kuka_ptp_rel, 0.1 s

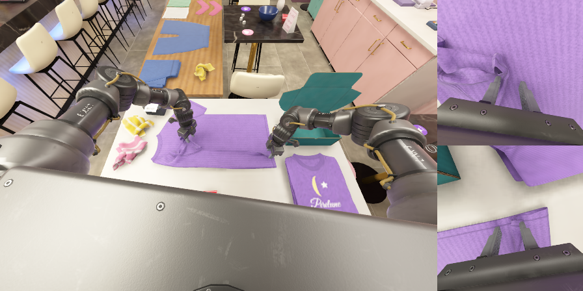R joints 71 23 -115 77 -56 -8 46, 497 -231 21, -5 -1 -100, -99 -14 5, 38. L joints 75 19 -124 70 -50 0 -148, 532 238 24, -4 1 -100, 93 -37 -4, 39. Torso joints 871. Base. Head 8 62. Camera 114 9 767, 46 6 -88, 14 -99 0

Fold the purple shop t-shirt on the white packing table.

R: PTP_REL {A1 0.07, A2 -0.14, A3 0.14, A4 -0.46, A5 0.62, A6 -0.45, A7 -0.43}
R: GRIP(41.2)
L: PTP_REL {A1 0.01, A2 -0.50, A3 0.00, A4 -0.76, A5 0.39, A6 -0.28, A7 -0.13}
